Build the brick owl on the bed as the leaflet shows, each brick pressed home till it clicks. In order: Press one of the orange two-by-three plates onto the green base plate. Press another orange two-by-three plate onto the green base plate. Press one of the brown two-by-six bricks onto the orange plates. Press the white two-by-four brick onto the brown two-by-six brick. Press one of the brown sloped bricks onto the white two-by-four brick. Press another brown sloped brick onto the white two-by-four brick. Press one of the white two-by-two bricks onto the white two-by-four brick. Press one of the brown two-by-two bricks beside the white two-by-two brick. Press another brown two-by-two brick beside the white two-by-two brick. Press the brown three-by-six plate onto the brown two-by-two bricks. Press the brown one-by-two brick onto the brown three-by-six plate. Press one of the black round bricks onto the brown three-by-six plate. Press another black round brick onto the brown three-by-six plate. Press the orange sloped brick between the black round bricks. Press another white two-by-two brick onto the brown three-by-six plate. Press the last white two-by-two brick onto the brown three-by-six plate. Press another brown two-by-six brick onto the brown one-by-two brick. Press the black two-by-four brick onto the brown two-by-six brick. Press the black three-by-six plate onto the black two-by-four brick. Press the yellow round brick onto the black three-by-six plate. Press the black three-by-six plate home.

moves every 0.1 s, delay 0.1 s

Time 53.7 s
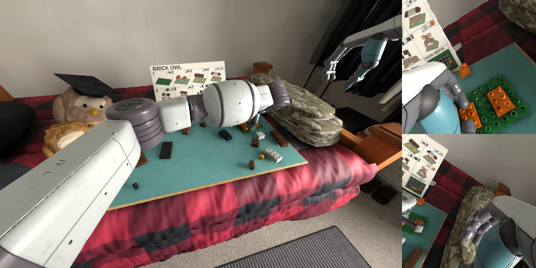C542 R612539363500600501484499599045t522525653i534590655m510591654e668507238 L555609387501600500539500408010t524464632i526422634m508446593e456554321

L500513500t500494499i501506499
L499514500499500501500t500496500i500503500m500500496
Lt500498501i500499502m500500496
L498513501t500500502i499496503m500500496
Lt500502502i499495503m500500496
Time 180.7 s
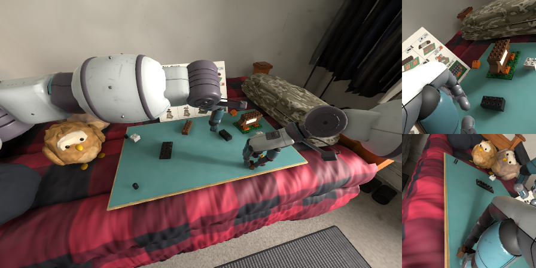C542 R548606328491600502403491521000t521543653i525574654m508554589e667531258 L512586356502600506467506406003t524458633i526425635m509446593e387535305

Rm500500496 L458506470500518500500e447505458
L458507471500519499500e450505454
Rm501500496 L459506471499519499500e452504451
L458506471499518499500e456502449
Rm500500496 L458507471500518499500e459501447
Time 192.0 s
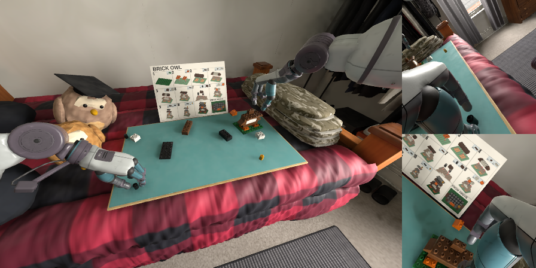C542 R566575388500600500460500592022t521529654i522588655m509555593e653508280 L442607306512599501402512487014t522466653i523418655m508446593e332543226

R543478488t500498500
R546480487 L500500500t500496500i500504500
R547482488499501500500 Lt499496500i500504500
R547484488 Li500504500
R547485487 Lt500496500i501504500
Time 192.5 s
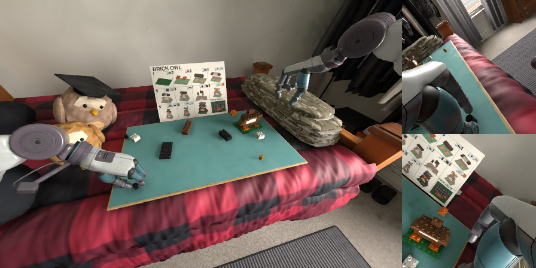C542 R589564381499600501462499592027t521525653i522591655m509555593e663516264 L442607306512599501402512487005t521460653i524423655m508446593e331543226

R547487487 Lt500496500i500504500
R546488488499501499500 Lt500501500i500502500
R541491489 Lt500497499i500503499m500500499
R533494491 Lt501493498i501507498m501500496
R523498495 Lt501489497i501509497
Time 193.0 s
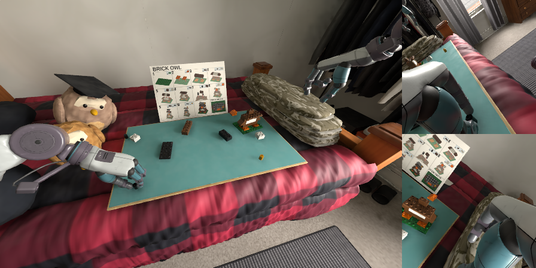C542 R613558375499600500462499593027t521525653i522591655m509555593e669529250 L442607306512599501402512487003t521459653i524426655m508446593e331543226

R513500497 Lm500500496
R506501498 Lt501489497i501509497m500500496
Lm500500496
Lm500500496
Lm500500496
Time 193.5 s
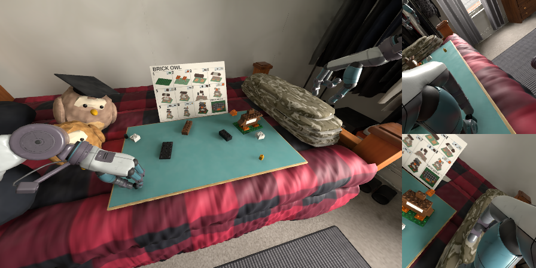C542 R618558373500600500462500593027t521525653i522591655m509555593e670532247 L442607306512599501402512487001t521458653i524427654m509446586e331543226

hold
Lm500500496
L501499500
L503495501
L506491504500499500500t502490497m500499498
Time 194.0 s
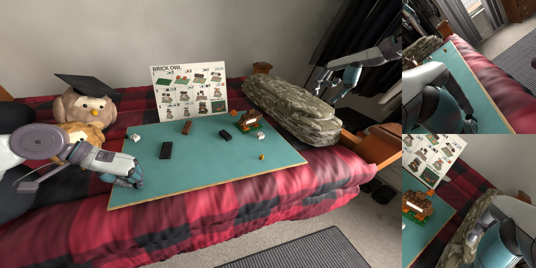C542 R618558373500600500462500593027t521525653i522591655m509555593e670532248 L442607306512599501402512487001t521458653i524427654m509446581e331543226

L513486509500497500500
L522483515500494500500
L532481521500492500500
L539481525500491500500e512494542
L542482526501490500500e515491545
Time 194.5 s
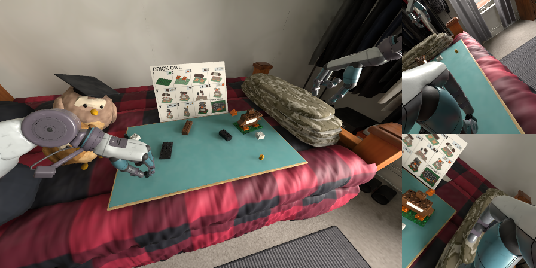C542 R618558373500600500463500593027t521525653i522591655m509555593e670532248 L453599314512599502403512478001t521458653i524427654m509444579e334542236

L543483527501490500500e517490546
L543484527501490500500
L543485528501489499500
L543486529501489499500
L544487528501489500500e531489547
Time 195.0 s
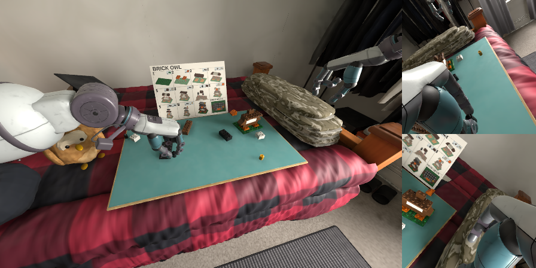C542 R618557373500600500463500593027t521525653i522591655m509555593e670532248 L476590329511599504409511459001t521458653i524427654m509444579e344538262

L544488528501489500500e531488544
L544488528501489499500e534490542
L544489529501489499500e536493541
L544489529501489500500e541493541
L544490529501489500500e541494538
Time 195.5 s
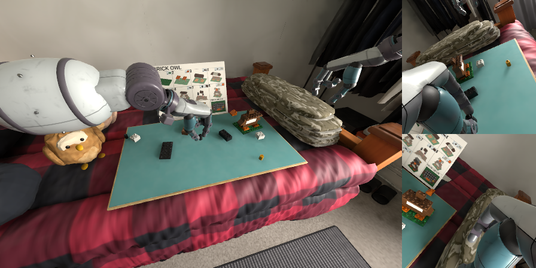C542 R618558373500600500463500593027t521525653i522591655m509555593e670532248 L500584344510599505419511442001t521458653i524427654m509444579e363532286

L544490529501489500500e542492535
L544492529501489500500e544494533
L544491529501489500500e547494531
L544493529501489500500e549496529
L545493529502489500500e550493526
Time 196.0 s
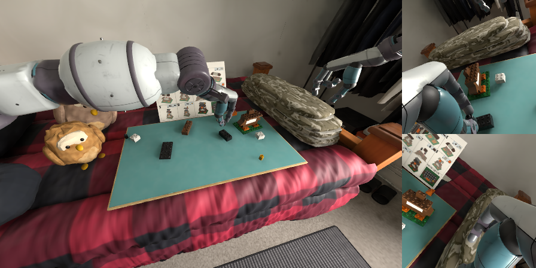C542 R618558373500600500463500593027t521525653i522591655m509555593e670532248 L524579359508599506432511427001t521458653i524427654m509444579e387529305

L545494529502489500500e553494524
L545494529501489500500e553495521
R500500500 L544496529501489500500e553496518
L544497530501489500500e554496515
L544500530501489500500e556500513
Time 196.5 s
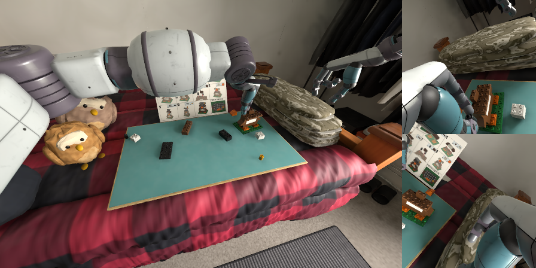C542 R618558373500600500463500593027t521525653i522591655m509555593e670532248 L548576375507599508448511415001t521458653i524427654m509444579e415526317

L543504529502489500500e556500510
L538508525502490500500
L530511520501492500500
L517513512501495500500
L507512506
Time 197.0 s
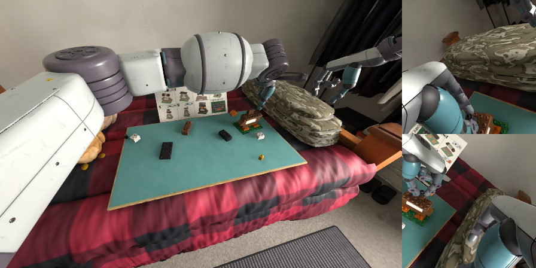C542 R618558373500600500463500593027t521525653i522591655m509555593e670532248 L568579388505599509463510408001t521458653i524427654m509444579e443527322

L501507503
L500503501
hold
hold
L501503500498499501500
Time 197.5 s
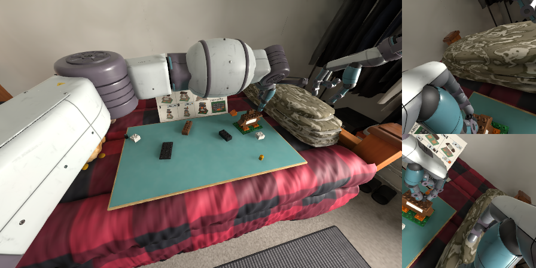C542 R618558373500600500462500593027t521525653i522591655m509555593e670532248 L569581389505599510464511407001t521458653i524427654m509444579e446529322

L502505500497499502500
L502506501
L500507501499500500500
L499508500499500500500e499501500
L499508500
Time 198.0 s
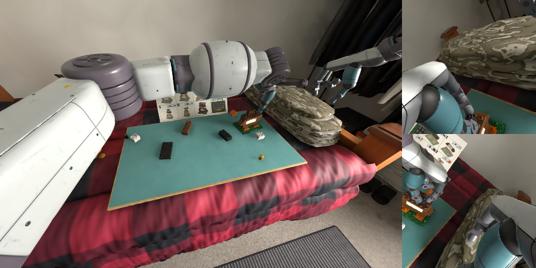C542 R618558373500600500462500593027t521525653i522591655m509555593e670532248 L569585389504600507465508407001t521458653i524427654m509444579e448530322

L500508500
L500508500
L500507500t503490497
L500506500
hold
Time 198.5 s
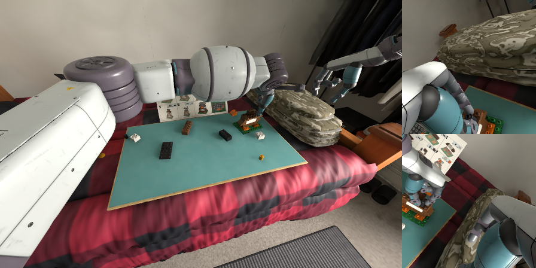C542 R618558373500600500463500593027t521525653i522591655m509555593e670532248 L569588389503600507465507407001t521457653i524427654m509444579e448531322

hold
hold
Lt501495499i501505499
L500501500t500499500i500500501
Lt500501500i500499500
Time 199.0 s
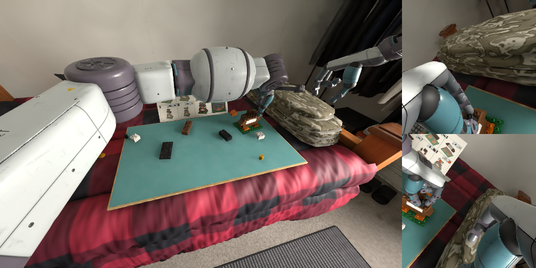C542 R618558373500600500462500593027t521525653i522591655m509555593e670532248 L569588389503600507465507407002t522458653i524426655m509444579e448532322

hold
Lt500501500i500500499
Lt500501500i500499500
Lt500505500i499495500m500500501
Lt500507500i499494500m500499504
Lt500505500m500501505
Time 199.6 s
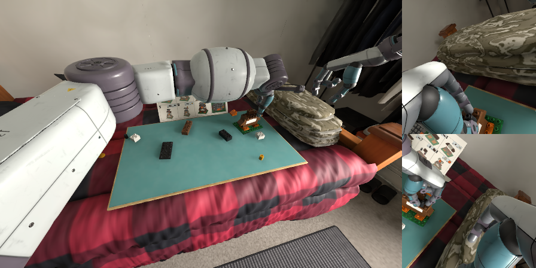C542 R618558373500600500462500593027t521525653i522591655m509555593e670532248 L569589389503600507465507407006t521460653i524424655m509445579e448532322

Lm500501509
Lm500500506
Lm500499505
L500499500m500500503
L500498500m500500503
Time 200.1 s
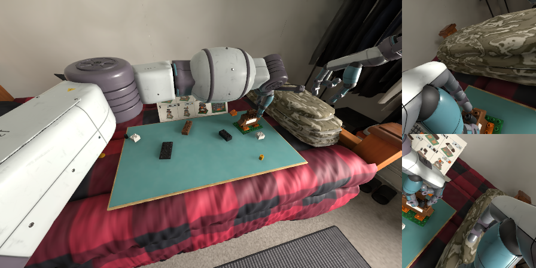C542 R618558373500600500462500593027t521525653i522591655m509555593e670532248 L569589389503600507465507407013t521465653i523419655m509445588e448532322

hold
L500499500m500500502
hold
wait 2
L500494500
L500487499
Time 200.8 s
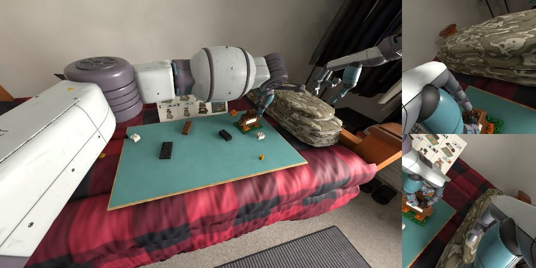C542 R618558373500600500462500593027t521525653i522591655m509555593e670532248 L569588389503600507465507407013t521465653i523419655m509445592e448531322

L498483494498500501500
L496484488495500502500e498487499
L496492488495500502500e498489499
L497501490496500502500e500497500
L498505495
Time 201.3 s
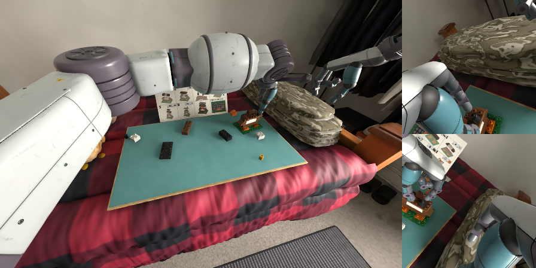C542 R618558373500600500462500593027t521525653i522591655m509555593e670532248 L568581385501600502465502407013t521465653i523419655m509445592e447527322

L499504499
L500503500
L500503500
L500504500
L499505501
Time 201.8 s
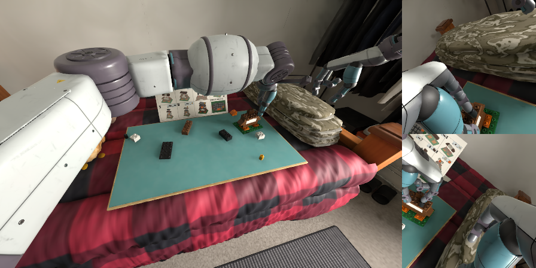C542 R618558373500600500462500593027t521525653i522591655m509555593e670532248 L568583383500600500464500407013t521465653i523419655m509445592e447527322

L499506501
L499507501
hold
hold
L499502500499500501500
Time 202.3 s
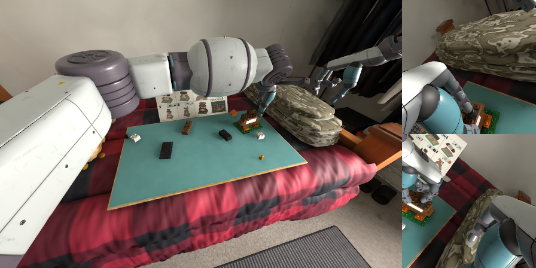C542 R618558373500600500462500593027t521525653i522591655m509555593e670532248 L567584384501600501464501407012t521465653i523420654m509445592e447528323

L499498500i499498501
L500497501
L500496500t500501500i499498500
L496493499i500499500
L489491499500499500500
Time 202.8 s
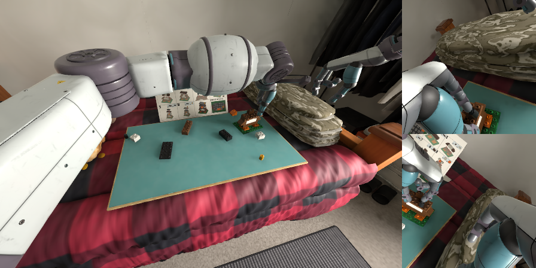C542 R618558373500600500462500593027t521525653i522591655m509555593e670532248 L567583383500600500464500407013t521465653i523418655m509445592e447528322

R500500500 L477491497500498500500e478491498
L465493496501497500500e468490497
L454495495501496500500e457495495
L448498494500495499500e452499493
L446499494500495499500e450497490
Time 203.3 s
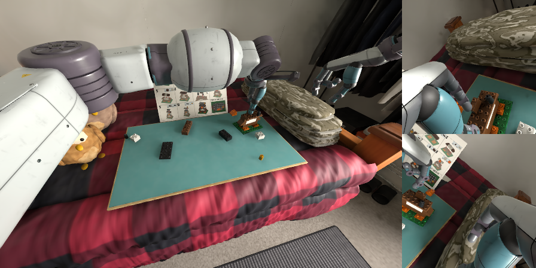C542 R618558373500600500462500593027t521525653i522591655m509555593e670532248 L553579382500600502469502405014t521466653i523417655m509445592e433524321

L446501493501495500500
L447502493501495501500
L447504493500495500500e455502485
L446504494500495500500e454500482
L446504494500495500500e457502481
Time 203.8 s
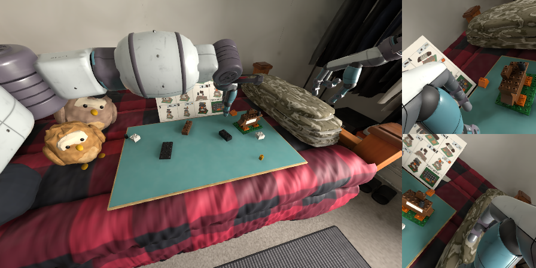C542 R618558373500600500462500593027t521525653i522591655m509555593e670532248 L524580378501600504478504403014t521466653i523417655m509445592e406525314

L446504494500495501500e457503479
L446506493500495501500e458503477
L447506493501495500500e459504475
L447506493501495500500e460504473
L447508493500494500500e462504472
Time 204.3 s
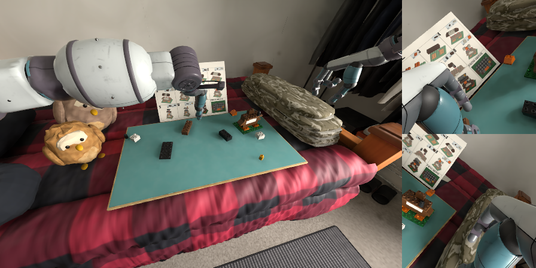C542 R618558373500600500462500593027t521525653i522591655m509555593e670532248 L495582375501600506487507401014t521466653i523417655m509445592e382526302

L447507494500494500500e463504470
L447508494501495501500e465504469
L447507494501495501500e467504468
L448508494501495500500e469505467
L447508494501495500500
